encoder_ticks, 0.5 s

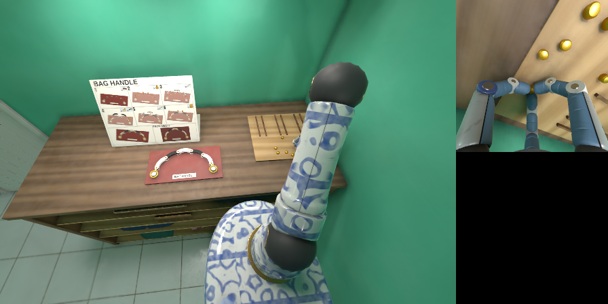R joints 20 41 -17 102 17 40 -48, 457 -256 14, 0 1 -100, 100 1 0, 9, tips 0 -12 132, 10 6 132, -11 6 132. Torso joints 518. Base. Head -6 56. Camera 11 144 711, 56 -6 -82, -10 -99 0
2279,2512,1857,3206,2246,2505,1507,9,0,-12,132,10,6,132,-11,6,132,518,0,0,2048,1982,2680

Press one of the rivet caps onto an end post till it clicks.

2230,2430,1838,3241,2219,2549,1556,0,0,-8,130,5,3,129,-5,3,128,518,0,0,2048,1982,2680
